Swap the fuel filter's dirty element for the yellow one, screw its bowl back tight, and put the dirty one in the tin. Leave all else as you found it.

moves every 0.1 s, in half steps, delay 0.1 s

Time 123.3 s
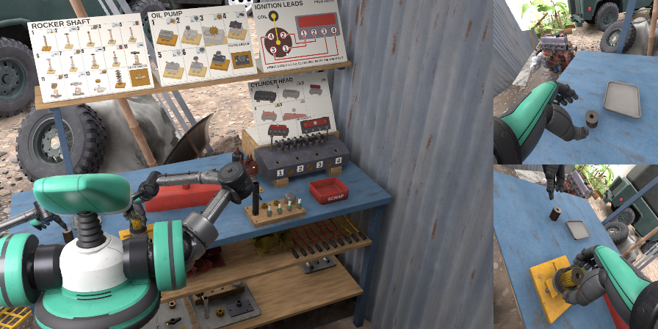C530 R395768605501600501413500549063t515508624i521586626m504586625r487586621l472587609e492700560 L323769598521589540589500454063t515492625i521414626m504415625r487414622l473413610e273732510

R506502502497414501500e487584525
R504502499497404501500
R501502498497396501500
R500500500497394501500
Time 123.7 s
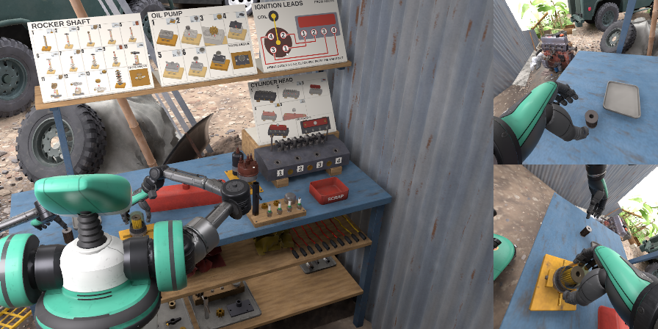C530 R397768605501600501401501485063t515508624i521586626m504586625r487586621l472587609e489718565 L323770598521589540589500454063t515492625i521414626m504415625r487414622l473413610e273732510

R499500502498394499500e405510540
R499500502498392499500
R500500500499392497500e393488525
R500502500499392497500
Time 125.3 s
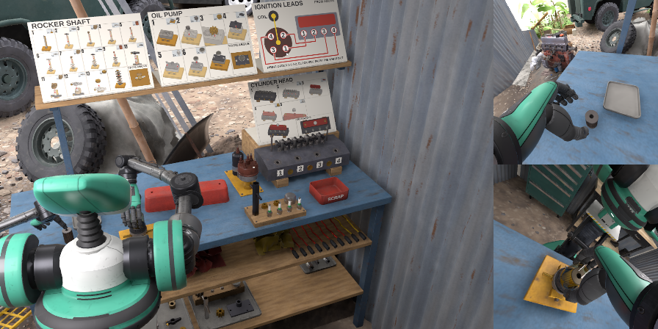C530 R397768606500600500523500403054t515512624i521582626m504581625r487581621l472582609e449717576 L323769598521589540589500454063t515492625i521414626m504415625r487414622l473413610e273732510

R500498500500504500500t500499500i500495500r500495500l500495500
R500498500500508500500i500495500m500501500r500495500l500495500
R500500500500518500500t500502500i499499500m500499500l500498500e511494500
R500500500500532500500t501518498i499492499m500495499
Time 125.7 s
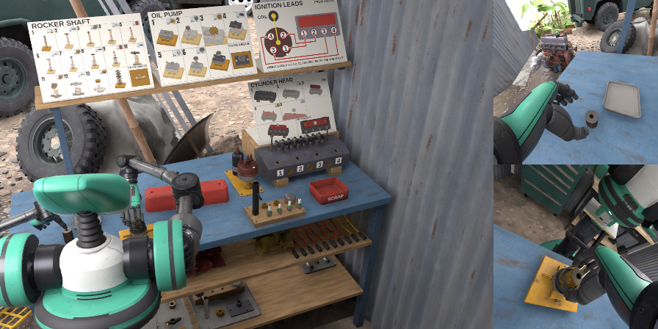C530 R397768606500600500517500402052t515512624i522578626m504580625r487575621l472576609e450717576 L323769598521589540589500454063t515492625i521414626m504415625r487414622l473413610e273732510

R500500500500552500500t502532493i499484497m500491498
R501500498500572500500t503538489i499479495m500488497
R499500496500590500500i499478495e582498491
R499498497502600501500t503537488i499476494m501486497r500498500l500497500
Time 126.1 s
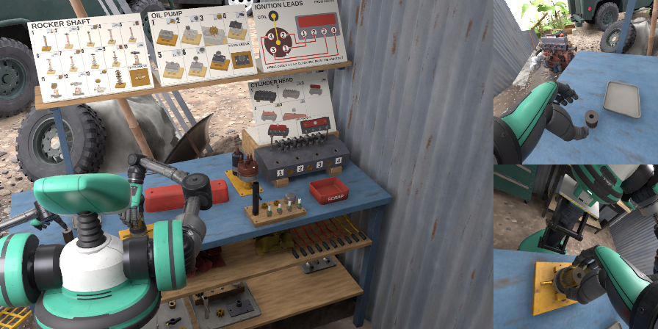C530 R397768606500600500473500404047t515516624i522578626m503580625r487574621l472576609e458718576 L323769598521589540589500454063t515492625i521414626m504415625r487414622l473413610e273732510

R499498497502604501500e603492473
R499498497500604500500
R496498499500604500500e588480461
R496498501502604501500
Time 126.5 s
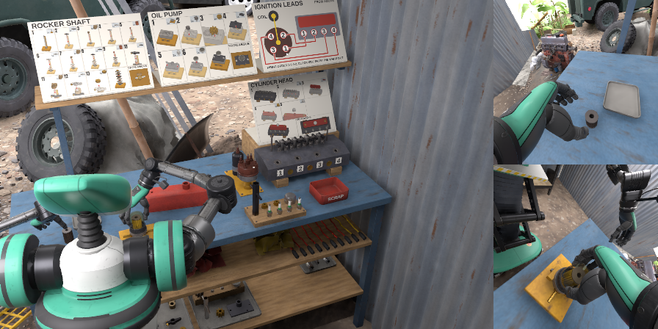C530 R397768605501600500418500442047t515517624i523578626m504580625r487572621l472573609e479716571 L323769598521589540589500454063t515492625i521414626m504415625r487414622l473413610e273732510

R497498501502602501500e558462461
R497498503502598501500e538442465 Le500500500
R497496503502588501500
R497496503502578501500e499438480
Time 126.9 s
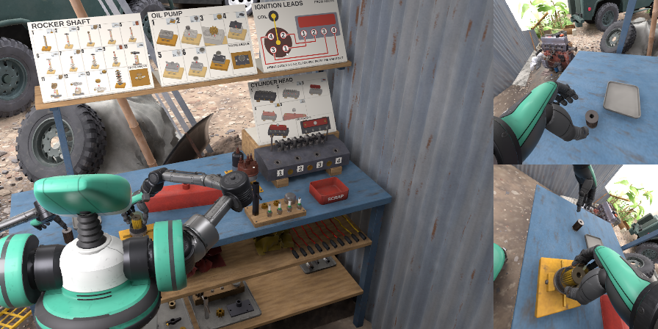C530 R396768605500600500403500523047t516517624i523577626m504579625r487572621l472573609e491707562 L323769598521589540589500454063t515492625i521414626m504415625r487414622l473413610e272732510

R497496503500574500500
R497496503500574500500e488472498
R499496504500574500500e488506510
R499496504500580500500e476508519
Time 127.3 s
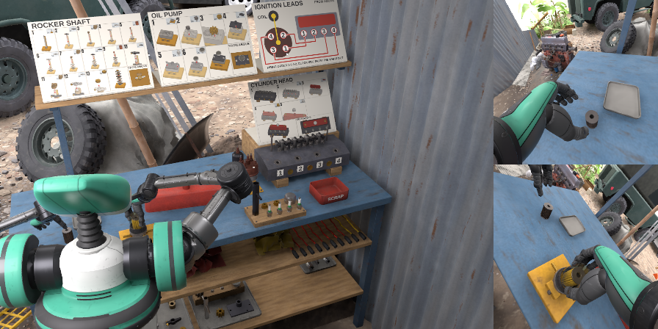C530 R396769605500600500425500566047t516516624i523577626m504579625r487572621l472573609e490697560 L323769598521589540589500454063t515492625i521414626m504415625r487414622l473413610e272732510

R498496506501592498500
R498496506501602498500
R498496506500606500500e411474530
R501496504500606500500
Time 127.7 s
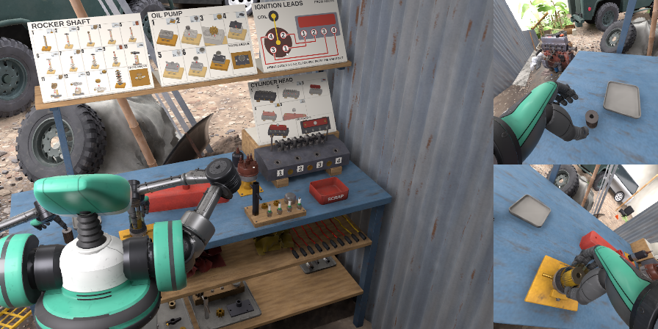C530 R395769605500600500492500600047t516516624i523577625m504579625r487572621l472573609e481697565 L323769598521589540589500454063t515492625i521414626m504415625r487414622l473413610e273732510

R502496505499606497500
R502496505499606497500e400494517
R503496503499604497500e407494509
R504496501499604497500
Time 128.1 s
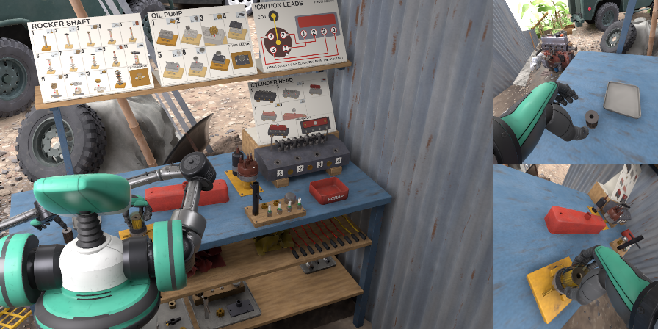C530 R395769606500600501565500576047t515516624i523577625m504579625r487572621l472573609e461695570 L323770598521589540589500454063t515492625i521414626m504415625r487414622l473413610e273732510

R504498501498606499500
R504498499498606499500e446530508
R505498498498604499500t504538488i498478495r501495499e447512500 Le500496500
R505498498498596499500e454498492
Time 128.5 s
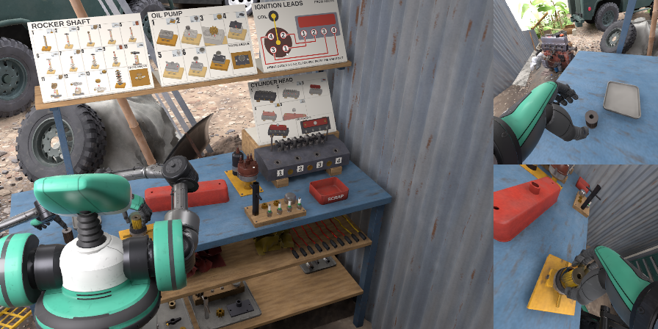C530 R396769607500600500600500507047t515516624i523577625m504579625r487572621l472573609e446700573 L323769599521589540589500454063t515492625i521414626m504415625r487414622l473413610e273732510

R504500495498576499500e448468479
R503498497500552500500e446448468
R501496498500526500500e462466476
hold
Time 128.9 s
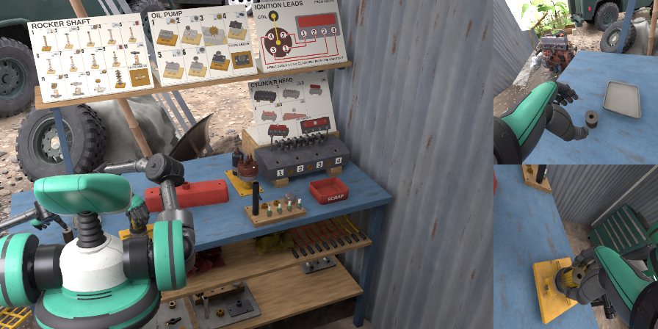C530 R396769607500600501591500458047t516516624i522577625m504579625r488570621l472573609e435694569 L323770598521589540589500454063t515492625i521414626m504415625r487414622l473413610e272732510

R501498498
hold
hold
R501498498500498500500t501534491i498480496m501488497
R501498498500496500500t500516498i499491499m500494499r500499500e508500501
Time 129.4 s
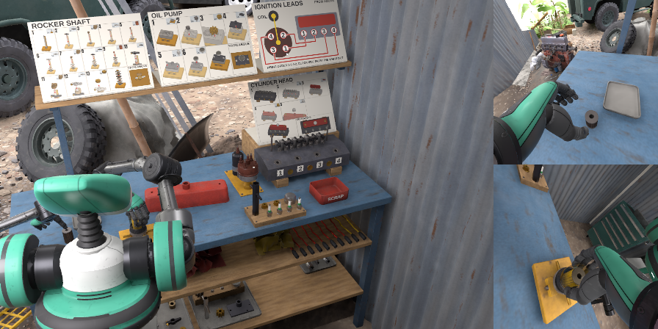C530 R396769607500600500590500457047t516516624i522577626m504579625r488570621l472573609e433693568 L323770598521589540589500454063t515492625i521414626m504415625r487414622l473413610e272732510

R501498498500494500500t500499500i501500500m500501500r500501500e507504505
R501498498500488500500i500501500l500501500e511504504
R498498499500462500500t500499500i500502500m500502500r500502500l500502500
R497498501500434500500t499499500i500502500m500502500r500503500l500504500
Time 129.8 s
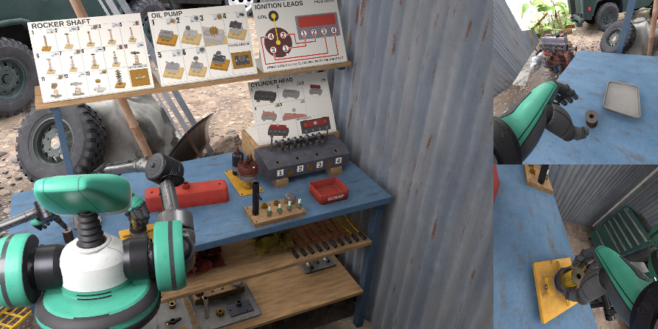C530 R396769606500600500594500466051t517513624i523579626m504580625r488571621l472573609e434693569 L323770598521589540589500454063t515492625i521414626m504415625r487414622l473413610e272732510

R498498499500412500500t499497500i500504500m500504500r500505500l500505500
R498498499499400502500t499492500i499508500m500508500r500514500l501511500e552482502
R497498497499396502500t499494500i499506500m500506500r500512500e576502512
R496498499502394501500t499497500i499502500m500502500e584504509
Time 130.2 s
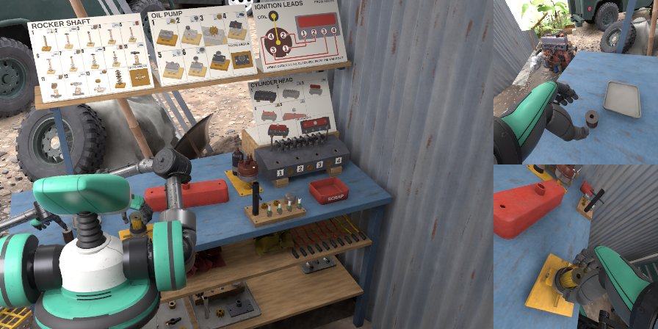C530 R396768606500600499595500533062t516508625i522585626m504586626r487581621l472583610e441689568 L323769598521589540589500454063t515492625i521414626m504415625r487414622l473413610e272732510

R498500499502394501500t500501500m500498500l500503500
R499498497500396500500
R498498495499396502500t500501500e587490482
R499498496499396502500
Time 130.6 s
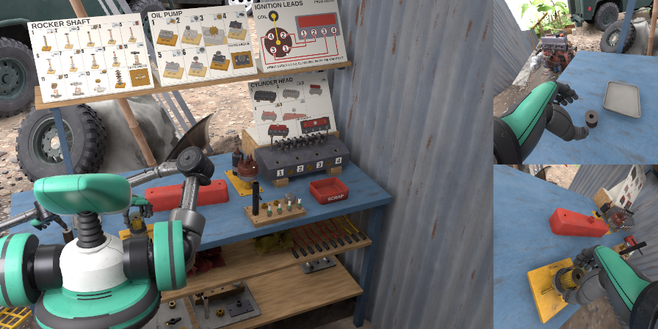C530 R395768606501600500542500591063t515508625i521585626m504586626r487586621l473588609e459688568 L323770598521589540589500454063t515492625i521414626m504415625r487414622l473413610e272732510

R503500497499394502500e598510476
R503500497499396502500
R503500497499402502500
R504500499499410502500e562526480
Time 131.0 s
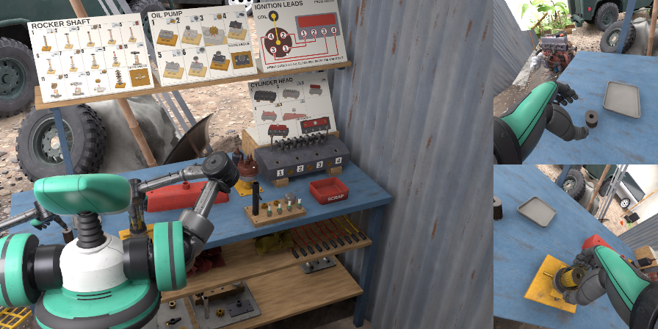C530 R395768605501600500465501594063t515508625i521585626m504585626r487586621l473588609e479690563 L323769598521589540589500454063t515492625i521414626m504415625r487414622l473413610e272732510

R504500501499418502500
R504500501499424502500
R504502501499426502500e532564505
R503500503499426502500e527592514 Le498500499
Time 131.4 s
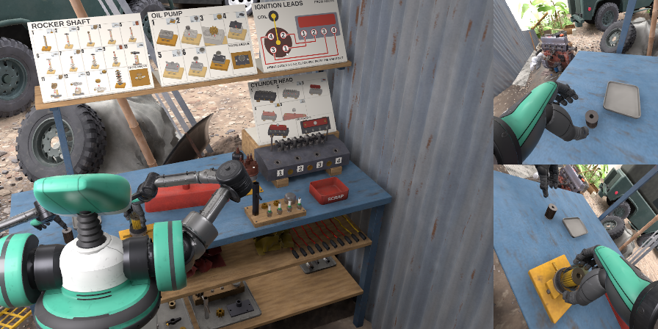C530 R395768604501600501417500556063t515508625i521585626m504585626r487586621l473588609e490696560 L323769598521589540589500454063t515492625i521414626m504415625r487414622l473413610e272732510

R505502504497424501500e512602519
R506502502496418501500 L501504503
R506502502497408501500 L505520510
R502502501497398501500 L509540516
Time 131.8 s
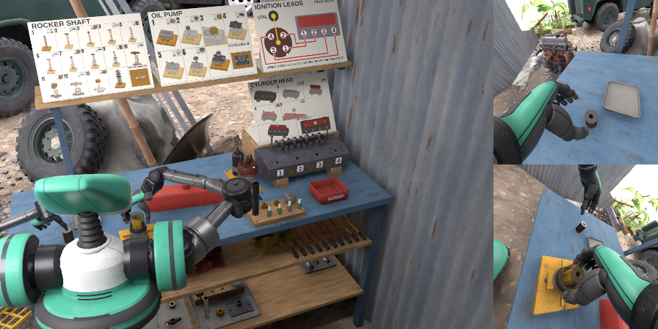C530 R396768605501600501400501498063t515508625i521585626m504585626r487586621l473588609e492714563 L323770599521589540589500454063t515492625i521414626m504415625r487414622l473413610e273732510

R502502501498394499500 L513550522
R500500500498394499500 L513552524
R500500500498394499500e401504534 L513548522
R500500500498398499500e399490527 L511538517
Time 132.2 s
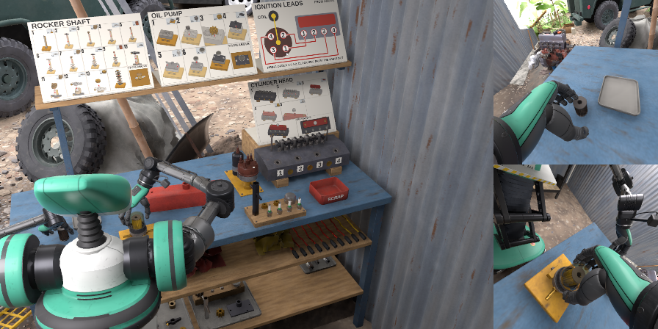C530 R397768605500600501424500435063t515508625i521585626m504585626r487586621l473588609e477721572 L325780603521589540589500454063t515492625i521414626m504415625r487414622l473413610e275736515

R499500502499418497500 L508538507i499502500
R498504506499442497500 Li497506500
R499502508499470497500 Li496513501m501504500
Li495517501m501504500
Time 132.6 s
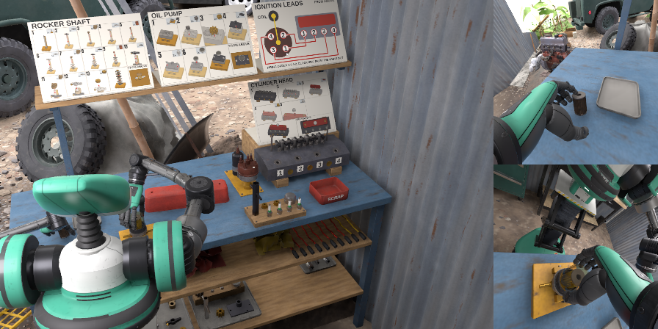C530 R397768605499600500479500402063t515508625i521585626m504585626r487586621l473588609e461720576 L326783605518588543589504455070t515492625i525402624m503413625r487414622l473413610e276738517

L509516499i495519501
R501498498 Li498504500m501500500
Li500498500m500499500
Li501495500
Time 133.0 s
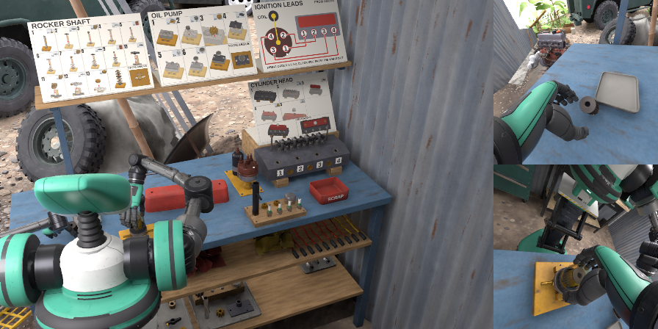C530 R397768606500600500480500402063t515508625i521585626m504585626r487586621l473588609e459720576 L327785606520589540589500454061t515492625i520419625m504415625r487414622l473413610e277739517

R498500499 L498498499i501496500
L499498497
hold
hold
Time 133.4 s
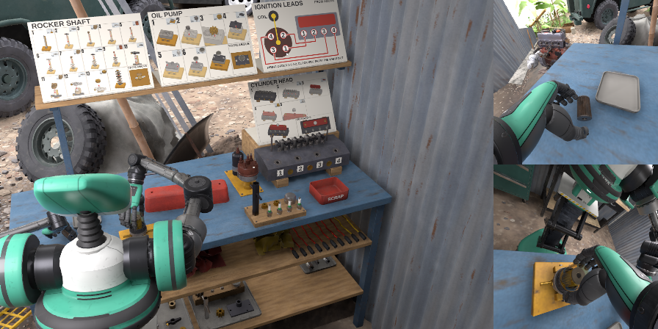C530 R397768605500600500480500402063t515508625i521585626m504585626r487586621l473588609e459720576 L327785605521589540589500454063t515492625i521414625m504414625r487414622l473413610e277739517

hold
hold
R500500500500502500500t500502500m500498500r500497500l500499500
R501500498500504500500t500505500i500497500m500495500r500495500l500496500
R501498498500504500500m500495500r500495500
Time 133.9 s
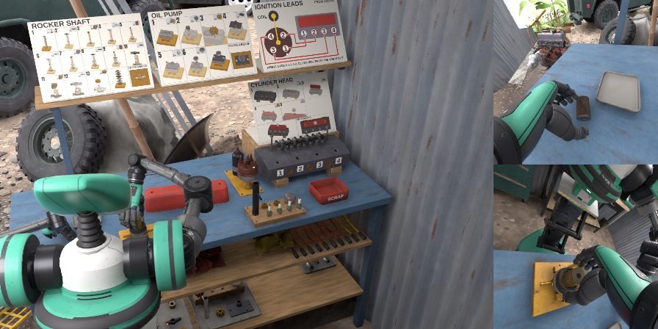C530 R397768605500600500479500402062t515508625i521585626m504585626r487585621l473587609e459720576 L327785605521589540589500454063t515492625i521414625m504414625r487414622l473413610e276739517

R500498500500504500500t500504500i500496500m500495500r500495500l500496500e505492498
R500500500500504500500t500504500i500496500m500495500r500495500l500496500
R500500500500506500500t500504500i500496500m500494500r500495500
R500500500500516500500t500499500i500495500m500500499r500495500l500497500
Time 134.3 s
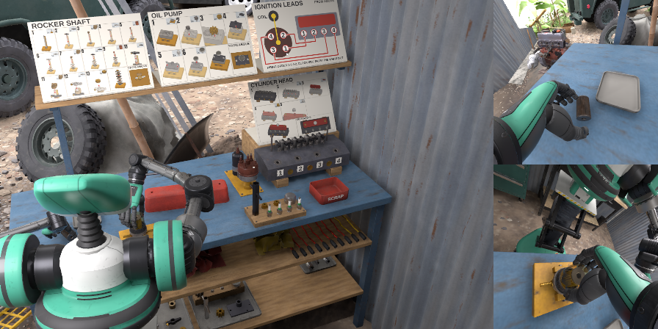C530 R397768605500600500476500403053t515513625i521581626m504580626r488579621l473582610e460719576 L327785605521589540589500454063t515492625i521414625m504414625r487414622l473413610e276739517

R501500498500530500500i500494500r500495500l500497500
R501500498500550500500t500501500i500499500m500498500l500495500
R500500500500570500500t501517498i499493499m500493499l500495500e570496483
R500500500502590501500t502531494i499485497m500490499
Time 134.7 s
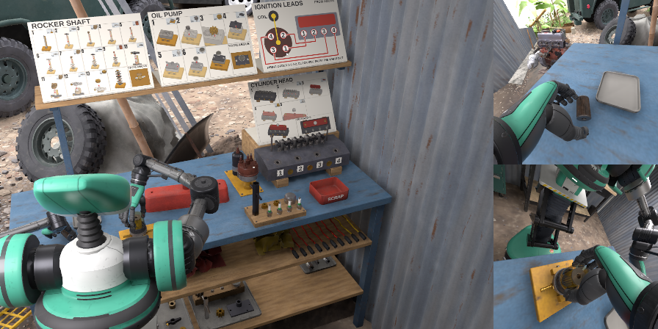C530 R397768605500600500455500411052t515512625i522577626m504580625r488573621l473578610e466720575 L327785605521589540589500454063t515492625i521414625m504414625r487414622l473413610e276739517

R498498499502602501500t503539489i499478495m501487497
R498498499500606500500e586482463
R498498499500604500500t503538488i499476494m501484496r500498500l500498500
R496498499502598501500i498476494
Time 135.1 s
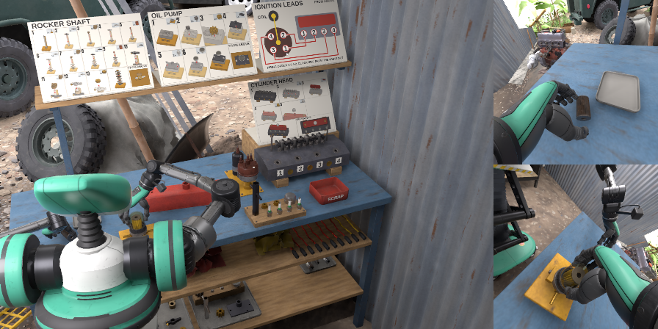C530 R396769605501600500407501463047t515516624i522577626m504579626r488572621l473574610e484718568 L327785605521589540589500454063t515492625i521414625m504414625r487414622l473413610e276739517

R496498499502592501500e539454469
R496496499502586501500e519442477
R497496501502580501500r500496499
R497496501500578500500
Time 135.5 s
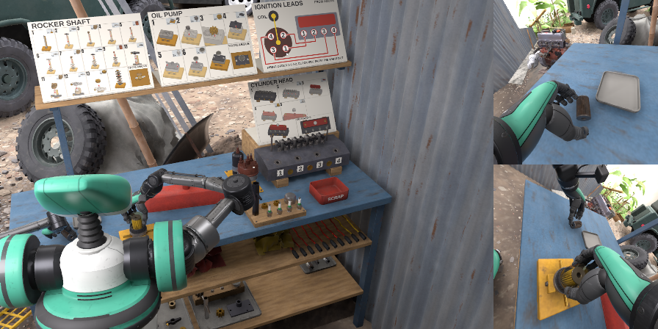C530 R396769605501600500403501525047t515516625i522577626m503579626r487571621l473572610e493709562 L327785605521589540589500454063t515492625i521414625m504414625r487414622l473413610e276739517

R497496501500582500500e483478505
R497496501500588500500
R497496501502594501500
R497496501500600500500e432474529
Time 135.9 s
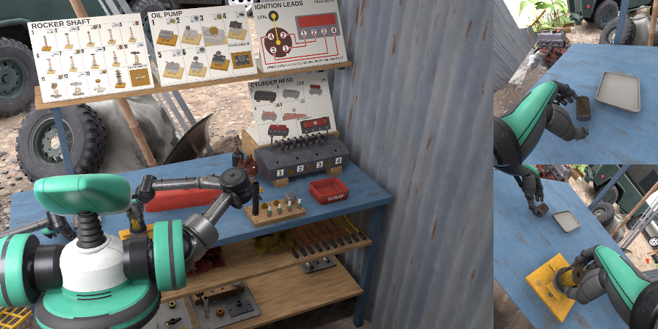C530 R395769605500600499441501581047t516516625i522577626m503578626r487569621l473572610e490703562 L327785605521589540589500454063t515492625i521414625m504414625r487414622l473413610e276739517

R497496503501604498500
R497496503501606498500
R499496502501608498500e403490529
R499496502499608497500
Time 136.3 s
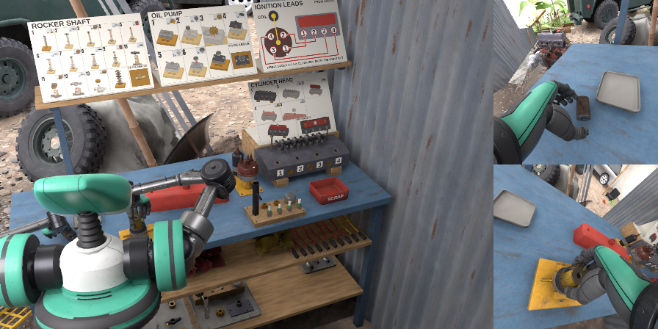C530 R395769606499600500513500599047t515516625i521577626m503578626r487569621l473572610e474699569 L327785605521589540589500454063t515492625i521414625m504414625r487414622l473413610e276739517

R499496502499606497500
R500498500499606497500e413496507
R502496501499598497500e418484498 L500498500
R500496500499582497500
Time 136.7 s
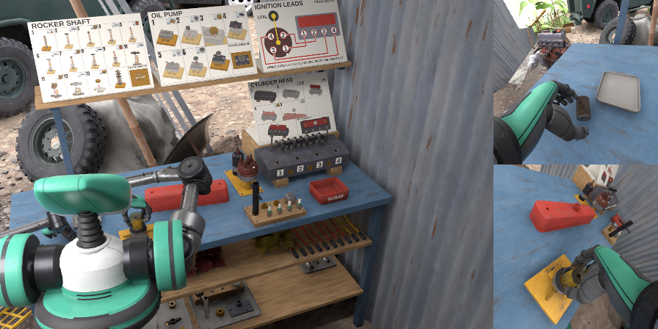C530 R396769606499600500580500560047t515516624i521577626m503578626r487569621l473572610e455699573 L327785605521589540589500454063t515492625i521414625m504414625r487414622l473413610e277739517

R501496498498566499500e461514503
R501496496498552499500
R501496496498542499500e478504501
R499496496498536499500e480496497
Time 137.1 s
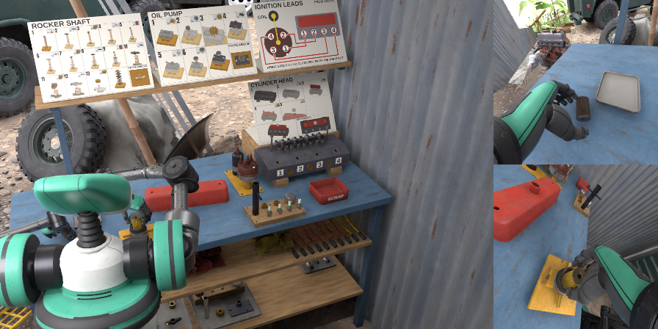C530 R396769607500600501599500513047t511516624i522576626m504579626r487571621l473572610e446700573 L327785605521589540589500454063t515492625i521414625m504414625r487414622l473413610e276739517

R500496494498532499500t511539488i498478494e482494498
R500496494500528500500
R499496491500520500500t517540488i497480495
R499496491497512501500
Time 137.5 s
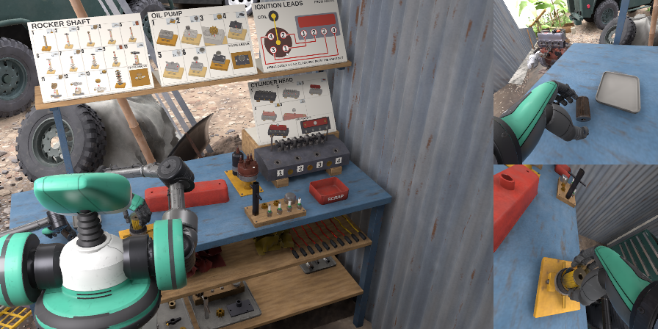C530 R396769608500600501600500491046t507516624i524574625m505579626r487573622l473572610e442700573 L327785606521589540589500454063t515492625i521414625m504414625r487414622l473413610e277738517

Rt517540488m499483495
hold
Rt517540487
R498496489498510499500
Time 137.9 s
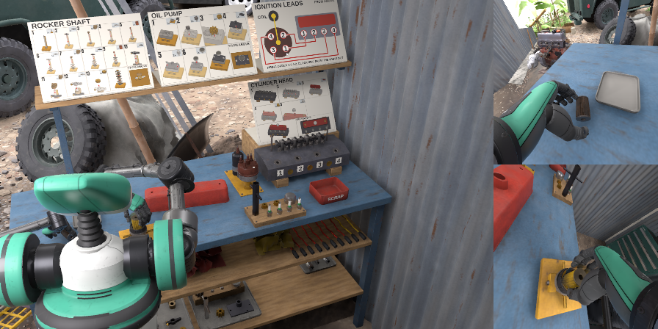C530 R396769608500600501599500488046t509516624i524574625m505579626r487573622l473572610e442701573 L327785605521589540589500454063t515492625i521414625m504414625r487414622l473413610e277738517

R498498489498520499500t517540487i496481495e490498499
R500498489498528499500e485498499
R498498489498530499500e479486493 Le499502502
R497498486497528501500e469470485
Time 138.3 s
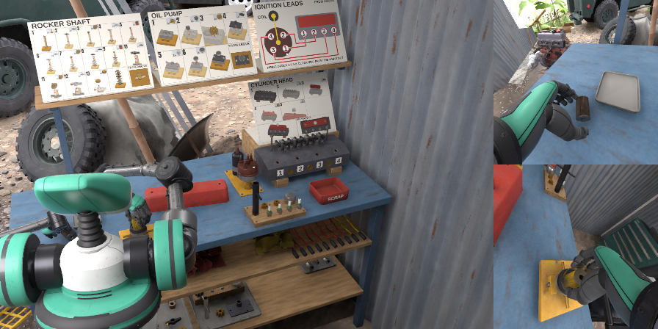C530 R397769608500600501597500476042t519518624i524571625m505578626r486573622l473572610e441700572 L327785606521589540589500454063t515492625i521414625m504414625r487414622l473413610e277738517

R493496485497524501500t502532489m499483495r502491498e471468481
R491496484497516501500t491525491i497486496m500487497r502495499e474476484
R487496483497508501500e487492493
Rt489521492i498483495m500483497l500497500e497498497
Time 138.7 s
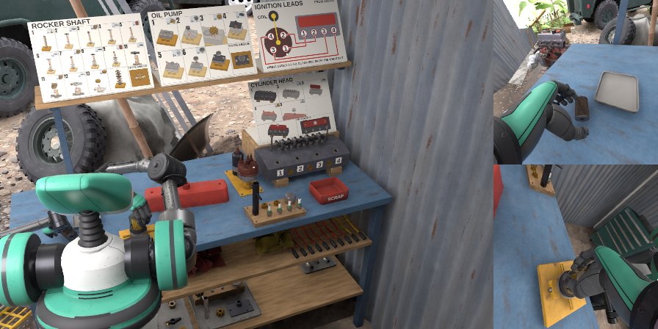C530 R398769608501600501593500463020t531537620i522566624m504576625r486574621l473572610e435694569 L327785606521589540589500454063t515492625i521414625m504414625r487414622l473413610e277738517

Rl500493500
hold
Rt495510497i499492498m500491498r500497500l500499500 L498492495499504502500
Rt500500499i500501500m500500499r499500500l500505500 L498482495501512504500
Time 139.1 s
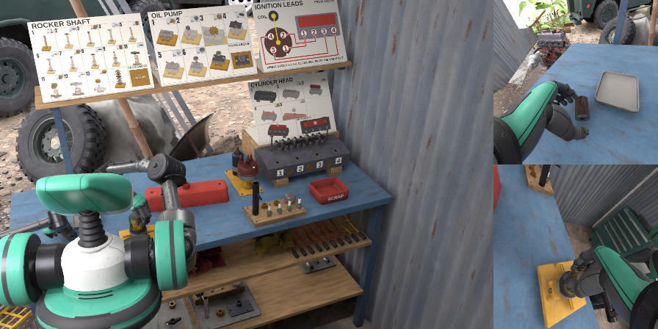C530 R398769608501600501592499462017t530538620i522565625m504575626r487574622l473567610e435694569 L327785606521589540589500454063t515492625i521414625m504414625r487414622l473413610e276738517

Rt500499500i500502500m500501499r500501500l500507500 L495472496500516506500
R485496482499498502500t499498500i500501499m500501499r500502500l500506500 L497466497499520510500
Rt498497500i499501499m500501499r500502500l500504500 L499470497498522512500
Rt496496501i499500499m500501500r500503500l500503500 L499482497498524512500
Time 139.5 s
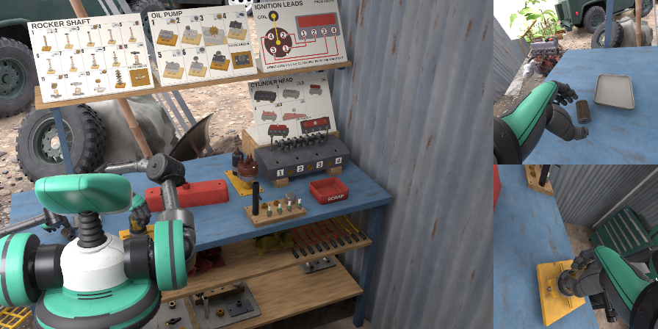C530 R397769608501600501593499463023t535537619i523571625m504579626r487576622l473573610e435694569 L327779606520591536582505443063t515492625i521414625m504414625r487414622l473413610e275736515

R491482490497502501500t492481504i499507500m500507500r500508500l500508500 L498492499500524513500
R491454490t489468505i498514500m500513499r501512500l500513500 L498496499500526513500
R496432488500494500500t479460502i498521499m500517499r501516500l500513499 L499496497498526512500
R507426486504486499500t479470499i497521498m500511499r501511500l501509498 L501498498497526514500
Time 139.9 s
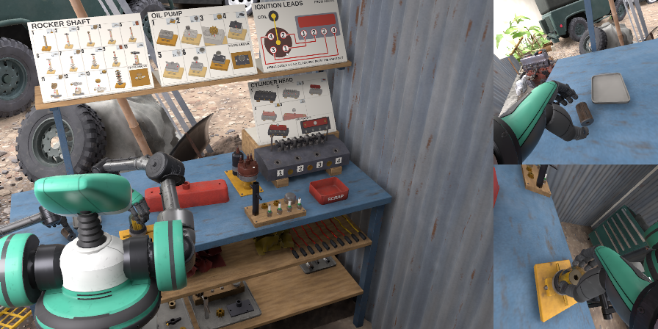C530 R396765607501600500592499461046t530521623i522579625m504586626r487584622l472582610e435693568 L327778606517593532571511430063t515492625i521414625m504414625r487414622l473413610e274734513

R519440481505478498500t489491500i499508500m500503500r500504499l500505499e526446475 L504500501497528514500
R525460477508470496500t498504501i500499501m500497500r500499499 L503500503499528515500
R527474473508466496500i501495501m500496500l500501500 L501498503499528515500
R525478471510466497500t502504501r500499500l500502499 L502498501497530514500
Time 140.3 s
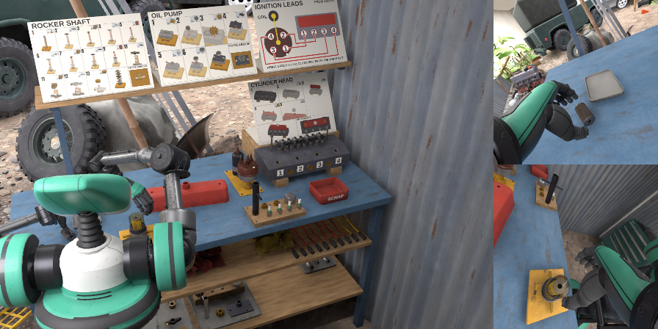C530 R400752603502600505597499477083t513497624i520595625m504595625r487593621l472592608e441682563 L327778606514595527553516417063t515492625i521414625m504414625r487414622l473413610e273733511

R526478469510466495500 L502500501496530516500
R528480470508464494500 L501500503498530516500
R527480472508464494500 L503500503498530516500
R527480472510466495500l500499501 L504500501498532516500
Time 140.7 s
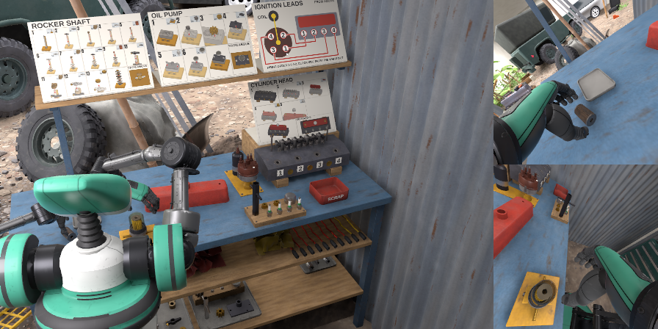C530 R406747596503599514600496507076t515501625i521592625m504593625r487592621l472594607e450673558 L327778606507597522527520406063t515492625i521414625m504414625r487414622l473413610e272732509

R527480472510466495500 L504502501496532516500
R528480470510466495500l500499500e544472465 L502502501496532516500
R530480470508466494500l500501500e548476462 L501500503498532516500
R530478470508466494500 L501500503499530515500
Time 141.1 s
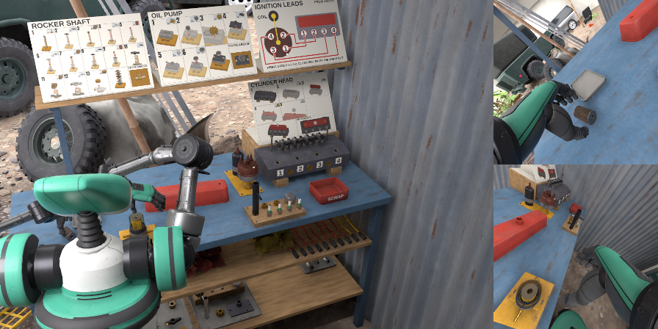C530 R411744590502598521595492529076t515501625i521592625m504593625r487592621l472593608e460667551 L327779606501598519505519402063t515492625i521414625m504414625r487414622l473413610e272731508

R527480472510466495500l500500501 L502502501497530514500
R529480472510466495500l500499500e568508482 L502500501496530516500
R529482472508466494500e575524491 L502502501496528516500
R528482474508468496500e573530492 L504502501499528515500
